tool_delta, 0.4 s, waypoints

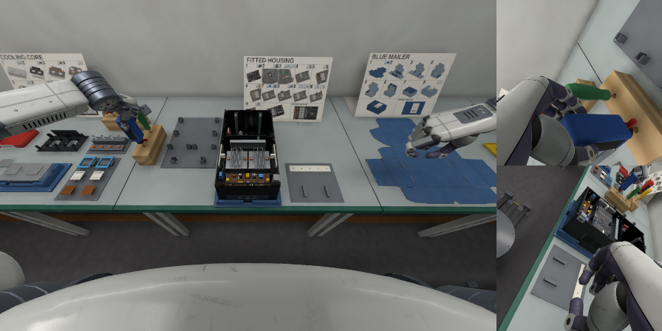R 430 335 267, 0 100 0, -100 0 9, 9, tips 17 30 107, 18 64 108, 6 44 74, -10 40 66, -21 39 60. L -439 415 494, -42 91 0, -2 0 -100, 37, tips 16 -19 124, 21 -71 126, 4 -71 125, -13 -70 122, -27 -68 109. Base. Head 0 54. Camera 610, 0 81 58, 100 0 0

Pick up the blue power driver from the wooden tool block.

R500500500500500500501i500500500m500500500r500500500l500500500 L494500488500500500484t502463488i499521494m500511497r500506498l500502500 B500500500 E500500
